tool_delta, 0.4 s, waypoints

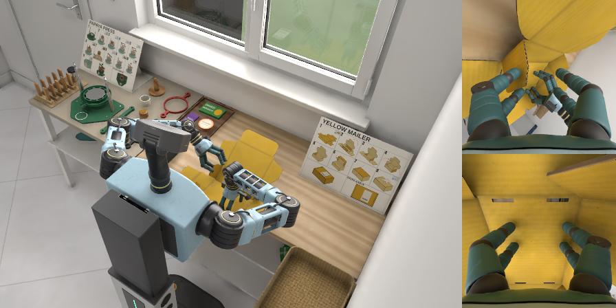R 46 1476 1095, 0 100 0, -56 0 -83, 70, tips 19 -43 131, 19 43 131, -19 43 131, -19 -43 131. L -20 1393 1256, 65 62 -44, 69 -72 2, 52, tips 18 33 131, 19 -36 131, -19 -32 131, -19 33 131. Base. Camera 1492, 2 72 69, 100 -3 0

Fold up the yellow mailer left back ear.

R500501507500500500497t500501500i500497501m500502501r500500500 L493518531500500500493t500500500i500507500m500499500r500500500 B500500500
